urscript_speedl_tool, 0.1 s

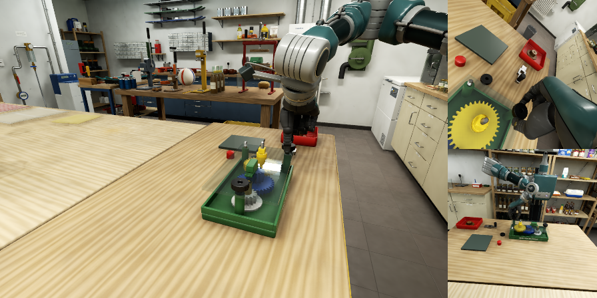R 154 200 520, -1 100 -1, 38 1 92, 12, tips 16 29 124, 15 68 126, 7 45 62, -10 43 56, -22 42 51. Base. Camera 290, 0 37 93, 100 1 0

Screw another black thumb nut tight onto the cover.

speedl(in_tool([0.000, 0.000, 0.000, 0.00, 0.00, 0.00]), a=5)
rq_move(218)
set_thumb([0.000, 0.000, 0.000])
set_index([0.001, 0.016, 0.001])
set_middle([0.000, 0.000, 0.000])
set_ring([0.000, 0.000, 0.000])
set_little([0.000, 0.000, 0.000])
set_base([0.000, 0.000, 0.00])
